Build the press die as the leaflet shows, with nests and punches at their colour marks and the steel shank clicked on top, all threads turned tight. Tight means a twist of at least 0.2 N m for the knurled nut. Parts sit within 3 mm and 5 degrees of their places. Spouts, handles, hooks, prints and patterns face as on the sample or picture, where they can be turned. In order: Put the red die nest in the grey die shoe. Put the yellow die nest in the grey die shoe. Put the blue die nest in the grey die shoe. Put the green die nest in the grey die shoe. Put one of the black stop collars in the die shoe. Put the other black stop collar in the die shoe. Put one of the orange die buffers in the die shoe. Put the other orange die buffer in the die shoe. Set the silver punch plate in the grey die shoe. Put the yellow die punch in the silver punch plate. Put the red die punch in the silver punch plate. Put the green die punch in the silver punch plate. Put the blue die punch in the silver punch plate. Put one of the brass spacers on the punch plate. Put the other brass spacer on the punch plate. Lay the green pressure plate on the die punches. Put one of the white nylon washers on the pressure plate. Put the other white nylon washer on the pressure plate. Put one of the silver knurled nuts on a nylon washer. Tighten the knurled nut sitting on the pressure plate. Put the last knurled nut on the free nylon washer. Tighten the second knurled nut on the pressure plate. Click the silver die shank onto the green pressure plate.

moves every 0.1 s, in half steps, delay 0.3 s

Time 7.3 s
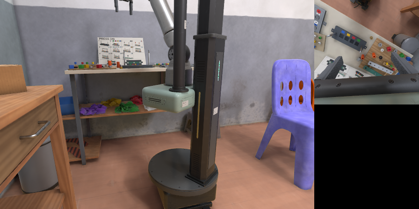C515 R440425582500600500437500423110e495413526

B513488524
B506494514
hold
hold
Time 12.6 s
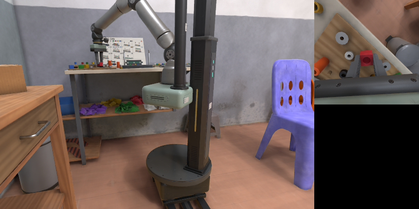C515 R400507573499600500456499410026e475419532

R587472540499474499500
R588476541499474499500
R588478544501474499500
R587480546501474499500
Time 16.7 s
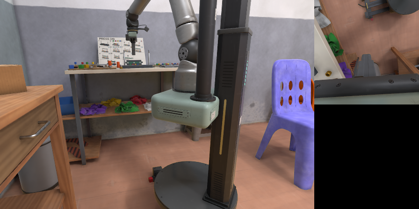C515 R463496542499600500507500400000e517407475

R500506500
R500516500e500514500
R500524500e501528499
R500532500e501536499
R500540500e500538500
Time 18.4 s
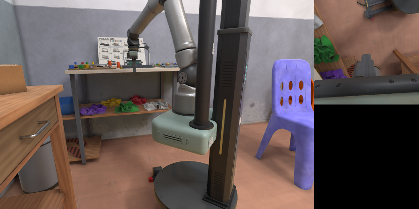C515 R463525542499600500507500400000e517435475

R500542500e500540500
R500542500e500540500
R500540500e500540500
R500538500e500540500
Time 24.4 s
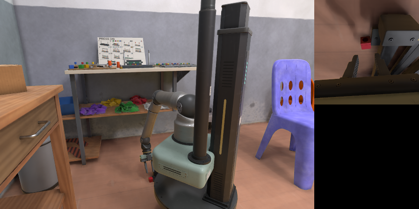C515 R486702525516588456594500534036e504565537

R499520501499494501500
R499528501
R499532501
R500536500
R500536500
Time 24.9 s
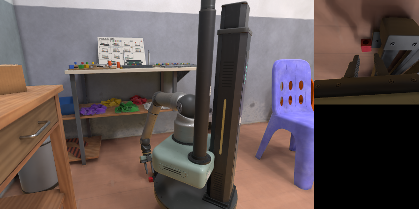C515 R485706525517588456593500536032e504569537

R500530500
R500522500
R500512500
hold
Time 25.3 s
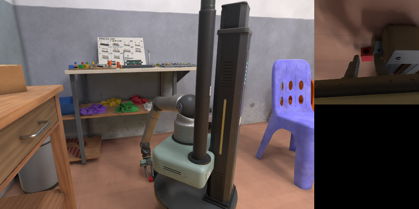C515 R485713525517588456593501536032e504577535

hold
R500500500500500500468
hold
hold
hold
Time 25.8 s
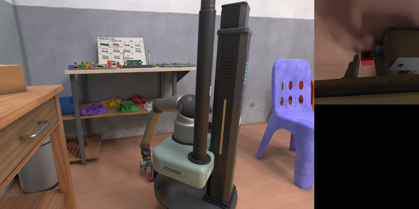C515 R485715525517588456593501536032e504579535

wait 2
R500498500
R500492500e493490499
R500484500e494482497
R500476500e499476499
R500470500e500470500
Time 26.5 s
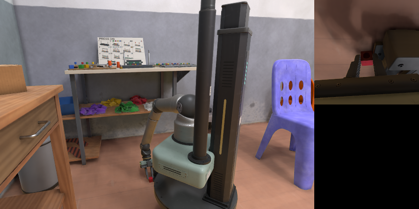C515 R485714525517588456593501536026e503578535

R500462500e500462500
R501454501e500454500
R501450501e500448503
R500458500e500458503
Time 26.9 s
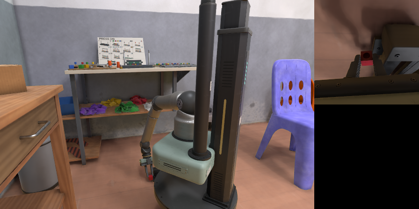C515 R485708525517588456593501536026e503570535

R500466500e500468500
R499464499e500464500
R500466500e500466500
R500468500e500468500
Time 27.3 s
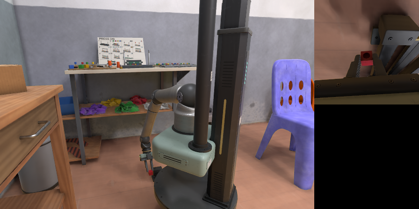C515 R485698525517588456593501536026e503561535

R500466500e500468500
R500466500e500466500
R500468500e500468500
R500468500e500468500
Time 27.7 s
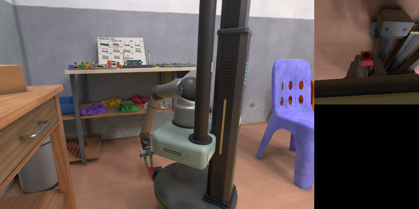C515 R485690525517588456593501536026e503553535

R500468500e500468500
R500468500e500470500
R500466500e500466500
R500468500e500468500
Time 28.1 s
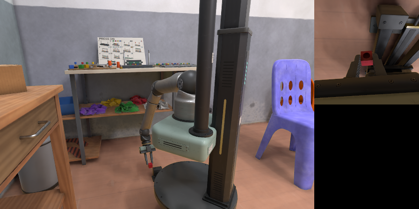C515 R485683525517588456593501536026e503546535

R500470500e500470500
R500470500e500470500
R500470500e500470500
R500472500e501472499
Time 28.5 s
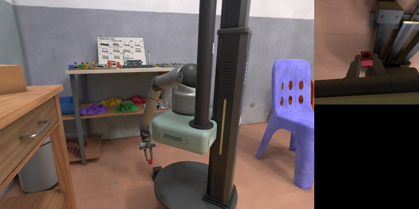C515 R485676525517588456593501536026e503538535

R500464500e500464500
R500464500e500464500
R500464500e500464500
R500464500e500464500
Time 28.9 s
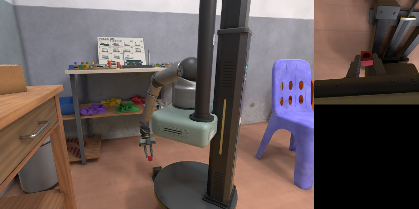C515 R485669525517588456593501536026e503531535

R500464500e500464500
R500464500e500464500
R500466500e500466500
R500470500e500470500
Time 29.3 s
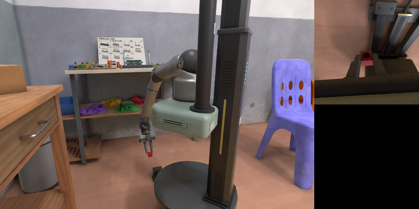C515 R485661525517588456593501536026e503523535

R500470500e500470500
R500468500e500468500
R500466500e500466500
R500468500e500468500
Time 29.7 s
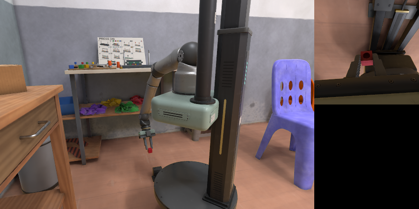C515 R485653525517588456593501536026e503516535

R500470500e500470500
R500470500e501472499
R500470500e500472497
R500476500e500476497
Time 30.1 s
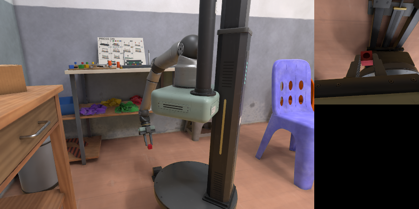C515 R485646525517588456593501536026e503509535

R500484500e500484497
R500490500e500490500
R500496500e501498501
hold
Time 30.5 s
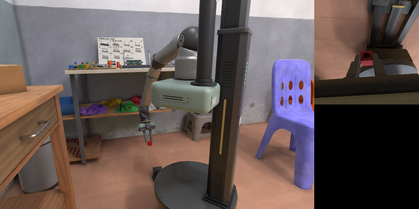C515 R485640525517588456593501536026e503504534

hold
hold
R500488503503500500500
R499474504504500501500
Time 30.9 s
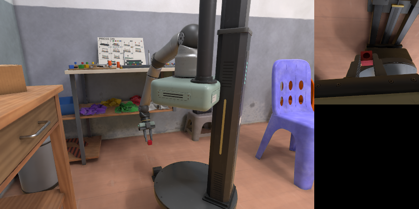C515 R485640525517588456593501537026e503503534

R496454507509500503500
R496434510513502504500
R492414514517502505500
R492400517518500507500
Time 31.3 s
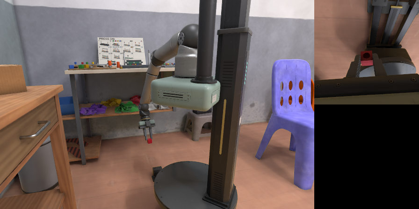C515 R485634526516590459593500536026e503496536

R492394517518500507500
R492394517518502507500
R492394517518502507500
R492394517520502505500
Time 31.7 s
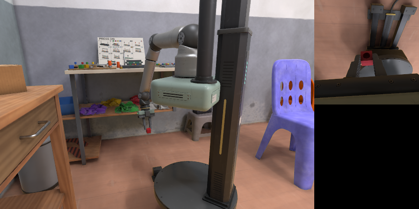C515 R483613530511596473593500536026e500470535

R492392517520502505500e492384451
R490392518518502507500e498390445
R492394520518502507500e506398442
R492394517520502505500
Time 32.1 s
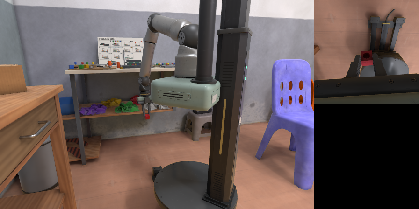C515 R481589533505599488594499534026e499443527

R492394517520502505500
R490392518520500508500
R493392518520502508500
R493392518520502505500
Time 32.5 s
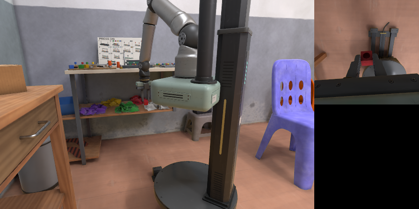C515 R479565537500600504595499532026e501421513

R490392518520502505500
R490392521520502505500
R489394526521502507500
R488396533520502508500
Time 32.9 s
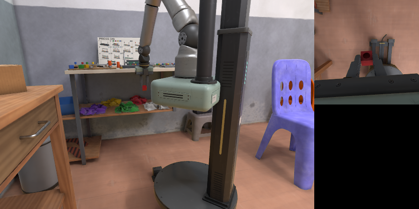C515 R478540542494598519595499531026e508404495

R484400545518502507500
R479406558521502507500
R473420571524502507500
R470430585528502508500e480498486
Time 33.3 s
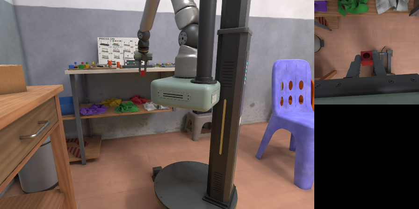C515 R475516549490593534596500529026e517394481

R466446598531502508500
R463460604535502509500
R465478611535502509500
R463490609535504509500
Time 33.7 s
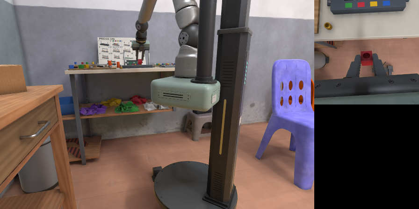C515 R468501567485584553596500528026e513394478

R464504608535504509500
R463510601535502509500e344606496
R471520587531502508500
R480530567527502507500
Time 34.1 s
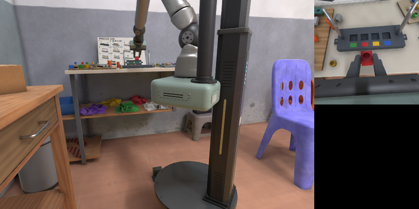C515 R461499592481566573597500525026e489405479

R488528544518500504500
R493520524513500501500
R499510510
hold
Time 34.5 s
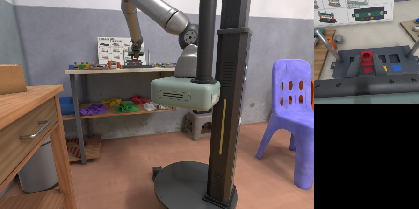C515 R456504607479550584597500524026e466427480

hold
hold
hold
hold
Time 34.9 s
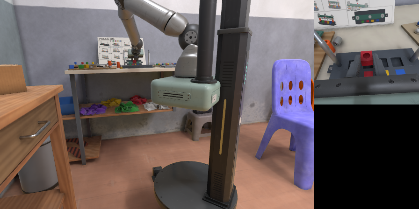C515 R455505608479548585597499524026e463431480

hold
R501502499
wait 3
R501506501501500501500
R500514503
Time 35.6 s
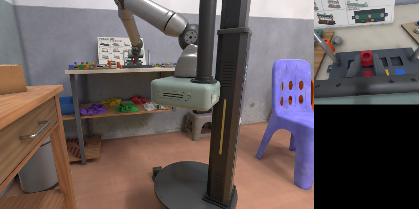C515 R456505608479548585597499524026e463431480

R499516501501500501500
R500512500
R500512500
R500512500
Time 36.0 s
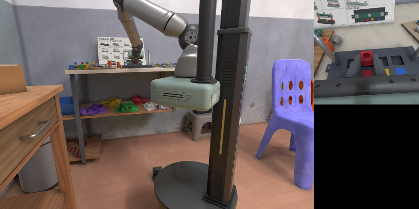C515 R456508608479547586597500524026e462434480

R500510500
R500508500
hold
hold
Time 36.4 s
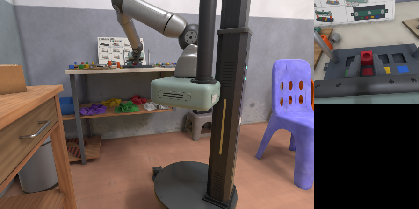C515 R456510608479547586597500524026e460436480

R500500500
hold
R500500500499500501512
hold
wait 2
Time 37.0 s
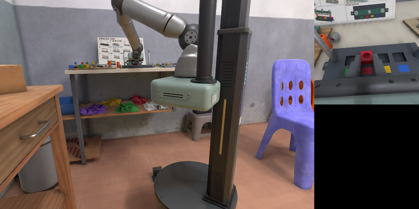C515 R455511608479547586597500524029e460436481

R500498500
R500490500
R501478499
R503458491
R505440480
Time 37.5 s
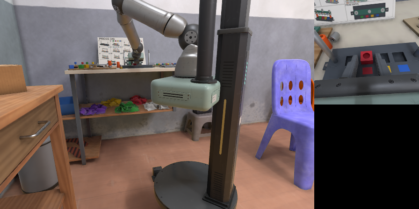C515 R455510608479547585597501524038e461435481

R509428462
R512424448
R514430446
R512444456
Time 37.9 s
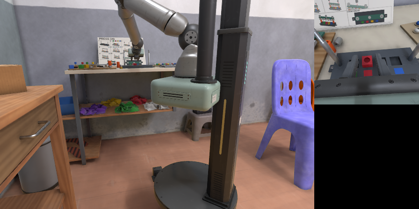C515 R456500605479547586597501524038e466424475

R507462470
R504478482
R501490493
hold
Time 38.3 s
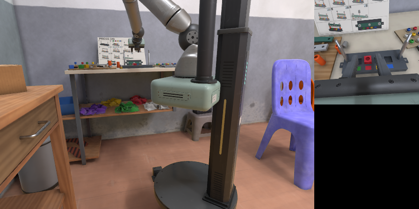C515 R459485594478547586597501524038e474413464

hold
hold
hold
hold
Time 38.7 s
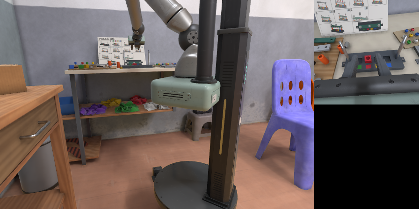C515 R459483593479547586597501524038e475411463

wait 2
R499498499
hold
R500500500
hold
R499502501500502500500
R493502501
R484506502496504501500
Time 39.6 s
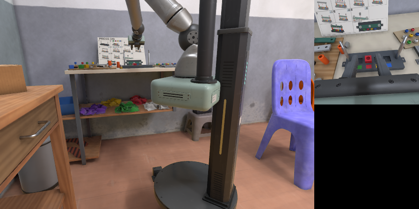C515 R459483593479547586597501524038e475411463

R476512502493510504500
R465518499490514507500
R452524495486516509500
R445524491483518509500
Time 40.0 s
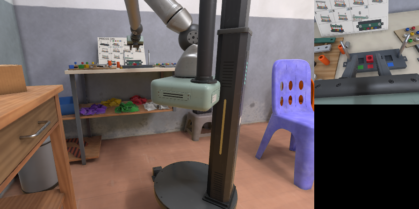C515 R456485593482549585598503520038e474412464

R433526480479520510500
R427528468475522512500
R423526456470526513500
R416522440468526513500
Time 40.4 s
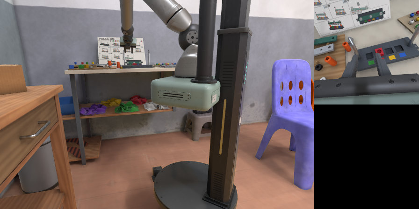C515 R443490590489559580599511505038e475412468

R416514426465526513500
R418506412461524512500e504504521
R422496402459522510500e507502524
R429482395458522509500e509502523
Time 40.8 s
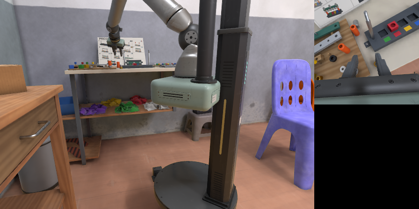C515 R425495578497576565596520481038e475413472

R436470390458518506500e507502521
R448460393459514505500e509500520
R458452400460512503500e507500518
R469450408465510502500e507500515
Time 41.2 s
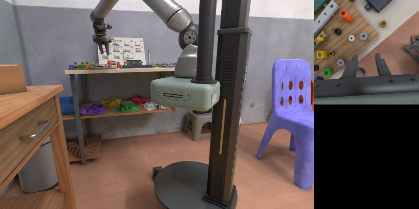C515 R409491554500593538590517460038e477414477

R478450420469506500500e507500513
R488454435475504500500e506502511
R492462451480502500500e504502510
R495472468486502500500e501500507
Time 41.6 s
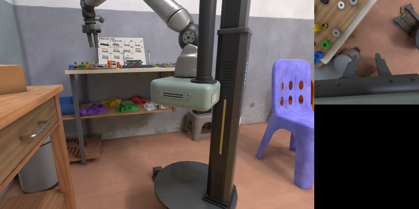C515 R401480533500599511586506450038e478414480

R498484484492502500500e501500504
R500496494
hold
hold
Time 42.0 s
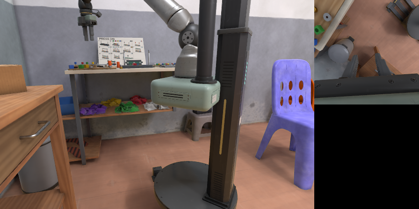C515 R400474525500600500586500448038e479414481

hold
B503497500
B510490500
B520481500
B529473500
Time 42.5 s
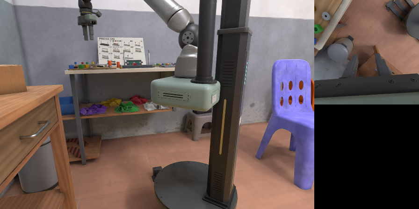C515 R400474525500600500586500448038e479414482

B535466500
B540461500
B543458500
B543458501
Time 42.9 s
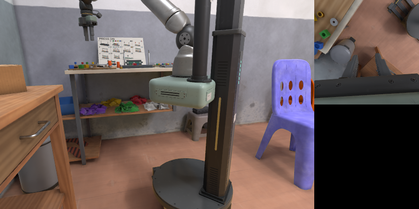C515 R397474538500600500586500448038e475414498

B541461501
B536465500
B530471500
B522479500
